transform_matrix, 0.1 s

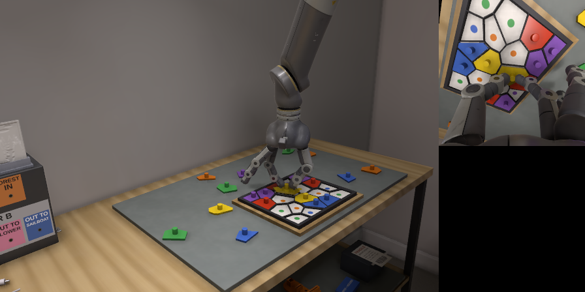R 563 -59 61, 0 0 -100, 96 27 0, 9, tips 0 -16 176, 30 111 167, 0 17 178, -30 111 168. Base. Camera 137 787 487, 58 -75 -32, -80 -60 -4
matrix: -0.267 0.964 -0.001 0.563 0.964 0.267 0.001 -0.059 0.001 0.000 -1.000 0.061; gripper: 0.009; thumb: 0.000 -0.016 0.176; index: 0.030 0.111 0.167; middle: 0.000 0.017 0.178; ring: -0.030 0.111 0.168
base: 0.000 0.000 0.000

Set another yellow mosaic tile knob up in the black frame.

matrix: -0.270 0.963 -0.001 0.563 0.963 0.270 0.001 -0.060 0.001 -0.001 -1.000 0.058; gripper: 0.000; thumb: 0.000 -0.013 0.175; middle: 0.000 0.012 0.177; ring: -0.030 0.110 0.168
